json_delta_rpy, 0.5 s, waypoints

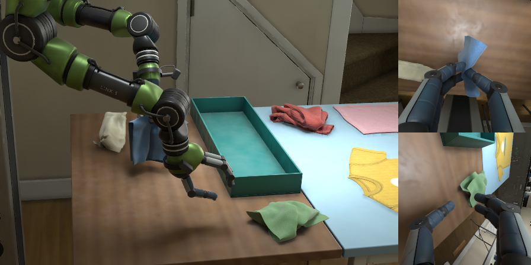R 433 -291 99, 74 0 -67, 67 -9 74, 36, tips 0 -27 145, 12 26 147, -12 26 147. L 307 15 159, 5 0 -100, 2 -100 0, 0, tips 0 9 145, 12 -6 147, -12 -5 146. Base. Camera 127 -1543 788, 18 90 -39, 98 -18 4

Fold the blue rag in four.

{"right": {"position": {"x": 0.3, "y": -0.2, "z": -0.3}, "rotation": {"roll": -0.1, "pitch": 0.9, "yaw": -0.2}, "thumb": {"thumb_x": 0.0, "thumb_y": -0.1, "thumb_z": 0.2}, "index": {"index_x": 0.0, "index_y": -0.2, "index_z": -0.3}, "middle": {"middle_x": 0.0, "middle_y": -0.4, "middle_z": 0.2}}, "left": {"position": {"x": 46.9, "y": 29.8, "z": 8.4}, "rotation": {"roll": 0.2, "pitch": -1.3, "yaw": -0.5}, "thumb": {"thumb_x": 0.0, "thumb_y": -14.2, "thumb_z": -7.0}, "index": {"index_x": 0.0, "index_y": 10.9, "index_z": -5.2}, "middle": {"middle_x": 0.0, "middle_y": 10.5, "middle_z": -4.9}}, "base": {"forward": 0.2, "left": 0.0, "turn_left": 0.0}}
